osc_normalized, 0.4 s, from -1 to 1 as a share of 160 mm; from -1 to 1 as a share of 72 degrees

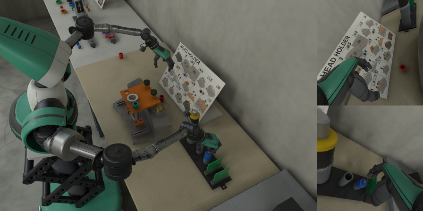R 670 -297 134, -2 0 -100, 100 -8 -2, 51, tips 14 14 124, 24 80 125, 7 79 125, -10 40 66, -21 39 59. L 633 278 173, 0 0 -100, -81 58 0, 68, tips 15 -5 124, 24 -89 126, 6 -88 126, -10 -40 66, -21 -38 59. Base. Camera 277 -881 1168, 18 65 -74, 96 -28 -1

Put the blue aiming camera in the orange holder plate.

[0.072, -0.027, -0.020, 0.000, 0.001, 0.004, -0.06, 0.000, 0.000, 0.000, 0.000, 0.000, 0.000, 0.000, 0.000, 0.000, 0.000, 0.000, 0.000, 0.000, 0.000, 0.000, 0.000, 0.000, 0.000, 0.000, 0.000, 0.000, -0.42, 0.000, 0.000, 0.000, 0.000, 0.000, 0.000, 0.000, 0.000, 0.000, 0.000, 0.000, 0.000, 0.000, 0.000, 0.000, 0.000, 0.000, 0.000]
